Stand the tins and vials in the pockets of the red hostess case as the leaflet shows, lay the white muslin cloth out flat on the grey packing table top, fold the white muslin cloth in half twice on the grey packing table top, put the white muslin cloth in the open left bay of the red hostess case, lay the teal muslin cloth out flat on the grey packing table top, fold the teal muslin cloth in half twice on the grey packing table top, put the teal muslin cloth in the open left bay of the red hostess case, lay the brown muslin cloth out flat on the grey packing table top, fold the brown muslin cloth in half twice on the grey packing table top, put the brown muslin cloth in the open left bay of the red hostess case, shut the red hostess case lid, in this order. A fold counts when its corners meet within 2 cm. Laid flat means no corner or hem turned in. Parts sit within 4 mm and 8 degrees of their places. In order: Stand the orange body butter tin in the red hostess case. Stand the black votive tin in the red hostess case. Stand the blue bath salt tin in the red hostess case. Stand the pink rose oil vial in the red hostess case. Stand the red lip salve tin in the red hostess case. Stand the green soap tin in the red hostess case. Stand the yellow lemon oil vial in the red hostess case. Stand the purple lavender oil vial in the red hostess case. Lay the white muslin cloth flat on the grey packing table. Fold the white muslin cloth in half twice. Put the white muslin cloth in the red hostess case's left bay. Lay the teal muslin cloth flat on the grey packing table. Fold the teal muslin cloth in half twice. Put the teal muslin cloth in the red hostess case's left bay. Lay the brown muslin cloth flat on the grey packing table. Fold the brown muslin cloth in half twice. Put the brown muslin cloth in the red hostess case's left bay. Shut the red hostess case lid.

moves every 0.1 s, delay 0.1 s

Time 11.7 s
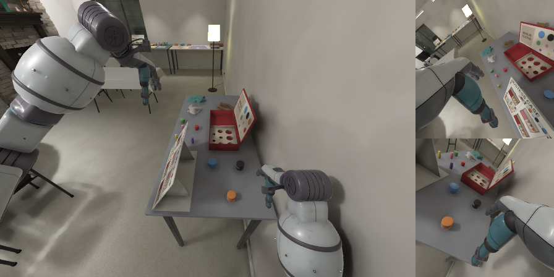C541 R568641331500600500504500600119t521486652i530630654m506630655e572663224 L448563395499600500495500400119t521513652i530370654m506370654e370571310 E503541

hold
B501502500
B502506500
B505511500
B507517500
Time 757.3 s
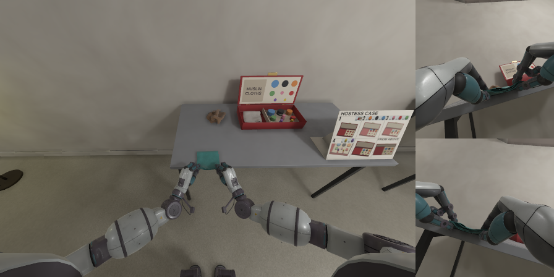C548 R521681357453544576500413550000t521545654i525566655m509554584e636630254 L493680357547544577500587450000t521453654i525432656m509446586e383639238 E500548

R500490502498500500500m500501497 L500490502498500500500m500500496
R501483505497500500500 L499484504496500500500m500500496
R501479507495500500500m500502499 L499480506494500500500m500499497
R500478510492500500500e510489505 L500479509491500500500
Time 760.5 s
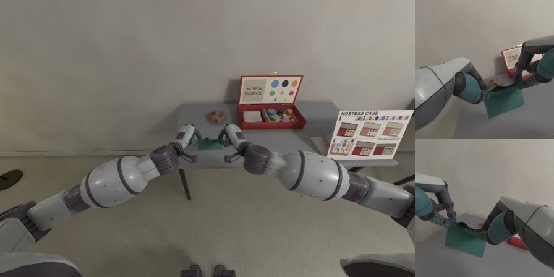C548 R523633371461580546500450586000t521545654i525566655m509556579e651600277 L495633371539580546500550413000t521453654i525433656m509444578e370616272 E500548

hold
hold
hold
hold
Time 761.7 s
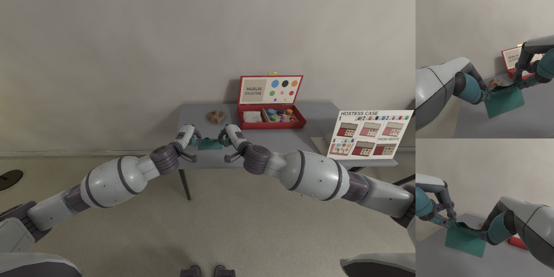C548 R523633371461580546500450586000t521545654i525566655m509556579e651600277 L495633371539580546500550413000t521453654i525433656m509444578e370616272 E500548

hold
hold
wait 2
B500499500
B502496500
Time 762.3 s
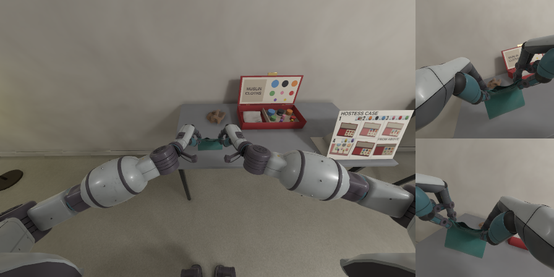C548 R523633371461580546500450586000t521545654i525566655m509556579e651600277 L495633371539580546500550413000t521453654i525433656m509444578e370616272 E500548

B505492500
B507488500
R502501502 B509483500
B511479500
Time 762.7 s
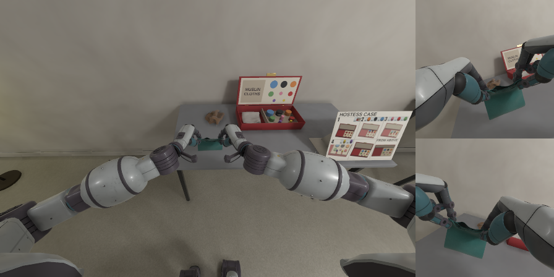C548 R523633371461580546500450586000t521545654i525566655m509556579e650600277 L496633371539580546500550413000t521453654i525433656m509444578e370616272 E500548

B513476500
B515473500
B517469500
B518466500
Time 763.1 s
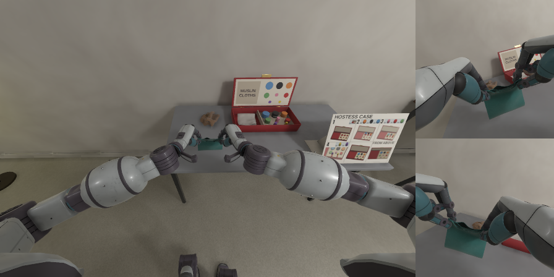C548 R523633371461580546500450586000t521545654i525566655m509556579e649600277 L496633371539580546500550413000t521453654i525433656m509444578e369616271 E500548

B519465500
B520464500
B521462500
B521462500
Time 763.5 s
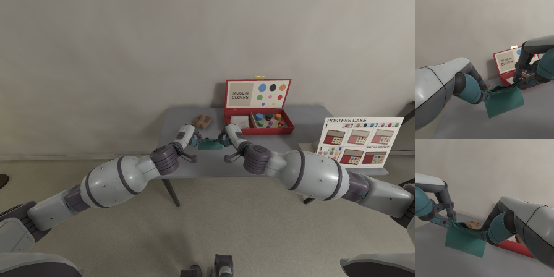C548 R523633371461580546500450586000t521545654i525566655m509556579e651600277 L495633371539580546500550413000t521453654i525433656m509444578e370616272 E500548

B521462500
B520462500
B520463500
B519465500
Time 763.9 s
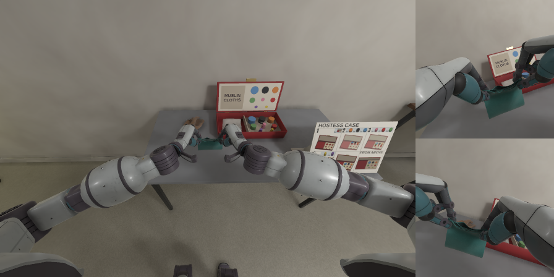C548 R523633371461580546500450586000t521545654i525566655m509556579e649600276 L495633371539580546500550413000t521453654i525433656m509444578e368616271 E500548

B518467499
B516470499
B515473500
B513476501
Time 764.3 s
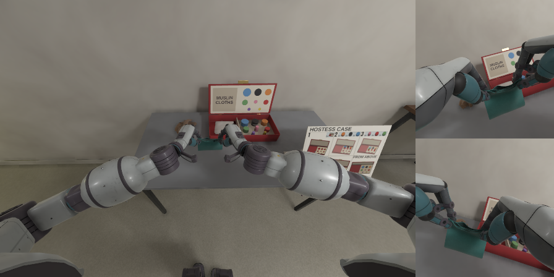C548 R523633371461580546500450587000t521545654i525566655m509556579e649600276 L495633371539580546500550413000t521453654i525433656m509444578e369616271 E500548

B511480500
B509484500
B507488500
B504492500
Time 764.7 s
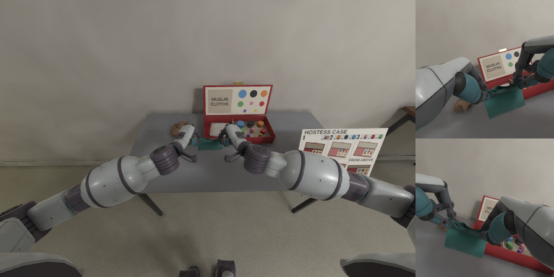C548 R523633371461580546500450586000t521545654i525566655m509556579e650600277 L495633371539580546500550413000t521453654i525433656m509444578e369616272 E500548

hold
hold
hold
hold
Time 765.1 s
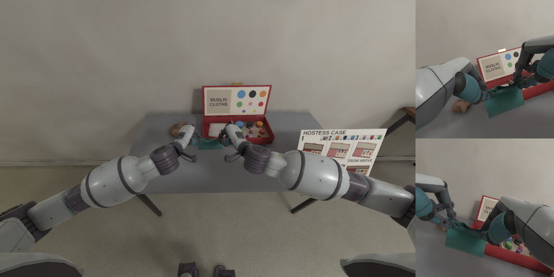C548 R523633371461580546500450586000t521545654i525566655m509556579e651600277 L495633371539580546500550413000t521453654i525433656m509444578e370616272 E500548

hold
hold
hold
hold
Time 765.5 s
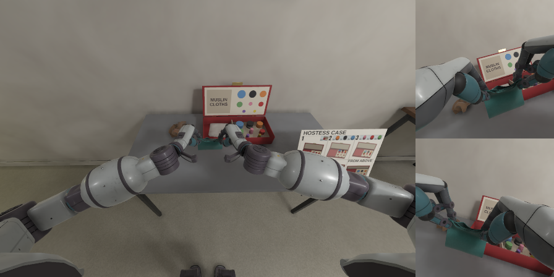C548 R523633371461580546500450586000t521545654i525566655m509556579e651600277 L495633371539580546500550413000t521453654i525433656m509444578e370616272 E500548

hold
hold
hold
hold
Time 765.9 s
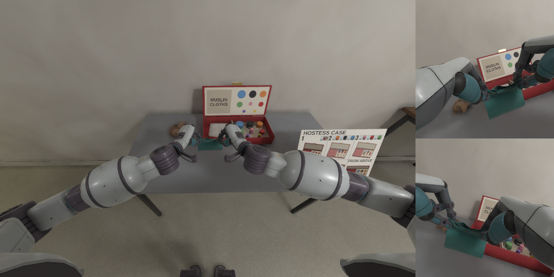C548 R523633371461580546500450586000t521545654i525566655m509556579e651600277 L495633371539580546500550413000t521453654i525433656m509444578e370616272 E500548

hold
hold
hold
hold
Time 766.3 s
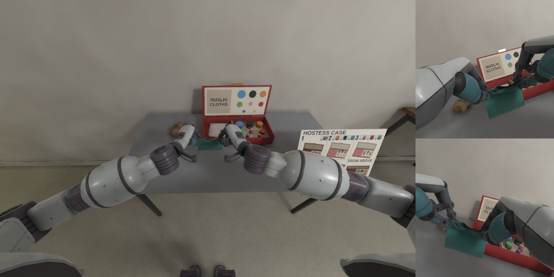C548 R523633371461580546500450586000t521545654i525566655m509556579e651600277 L495633371539580546500550413000t521453654i525433656m509444578e370616272 E500548

hold
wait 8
R502499504 L502499504500500501500
R505498509 L505498509500499501500
R508497515 L509497515500498502500
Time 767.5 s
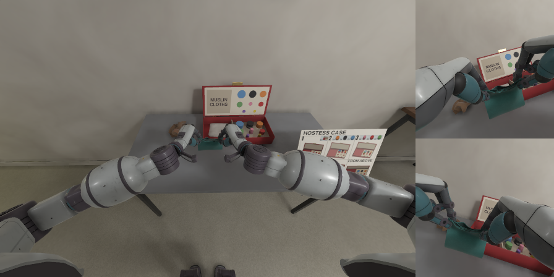C548 R524633372461580546500450586000t521545654i525566655m509556579e651600277 L496633371539580546500550413000t521453654i525433656m509444578e371616273 E500548

R510496520500499501500 L512496519500498503500
R512495525 L514495524500498504500
R514496528e503489507 L514495528500498504500e521501528
R513497530e501489509 L514496529500498503500e520499527
